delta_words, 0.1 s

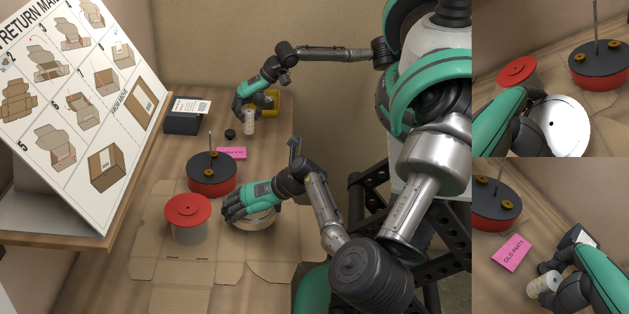R 40 753 1139, 0 100 -1, -100 0 -7, 24, tips 14 25 124, 24 64 126, 6 64 125, -10 41 59, -21 40 54. L 42 794 785, -4 96 28, 100 4 3, 96, tips 16 17 120, 21 -113 120, 4 -111 123, -13 -107 121, -28 -104 103. Base. Camera 839, 0 62 78, 100 0 0

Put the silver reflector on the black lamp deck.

R right 0 close 15t501512498i499493498m500496499r500501499l500500499 L right 0t497493501i499510503m500507501r500505501l500501501
